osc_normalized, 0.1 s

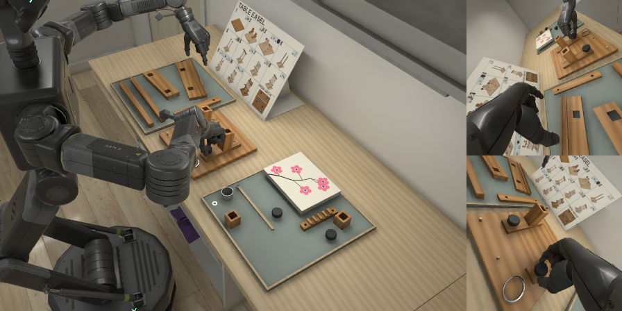R 442 -66 928, 1 -2 -100, 69 73 -1, 14, tips 9 26 125, 21 66 125, 6 45 70, -10 41 63, -21 40 56. L 505 343 1013, 0 0 -100, -50 87 0, 56, tips 15 2 124, 15 -95 125, 6 -44 74, -10 -40 66, -22 -39 60. Base. Camera 237 -1059 1887, 20 68 -70, 96 -28 0

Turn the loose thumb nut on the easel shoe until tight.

[0.000, 0.000, 0.000, 0.000, 0.000, 0.000, 1.00, 0.000, 0.000, 0.000, -0.007, 0.001, 0.000, 0.000, 0.000, 0.000, 0.000, 0.000, 0.000, 0.000, 0.000, 0.000, 0.000, 0.000, 0.000, 0.000, 0.000, 0.000, -0.17, 0.000, 0.000, 0.000, 0.000, 0.000, 0.000, 0.000, 0.000, 0.000, 0.000, 0.000, 0.000, 0.000, 0.000, 0.000, 0.000, 0.000, 0.000]
